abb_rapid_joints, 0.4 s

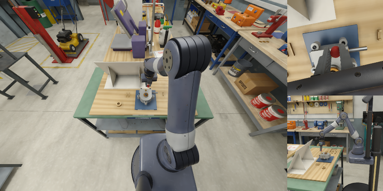R joints -14 35 87 -2 49 9, 532 117 138, 15 1 -99, 12 -99 0, 20. Torso joints 539. Base. Head 0 54. Camera 14 154 714, 58 0 -81, 0 -100 0
MoveAbsJ [-14.5,35.5,87.5,-1.7,48.7,8.5], vmax, fine, tool0;
g_MoveTo 19.7;
Set_torso [538.7];
Set_base [0.0,0.0,0.0];
Set_head [0.1,54.3];

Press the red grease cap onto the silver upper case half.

MoveAbsJ [-18.0,35.0,91.5,-3.9,45.1,20.8], vmax, fine, tool0;
g_MoveTo 0.0;
Set_base [0.0,-0.1,0.0];
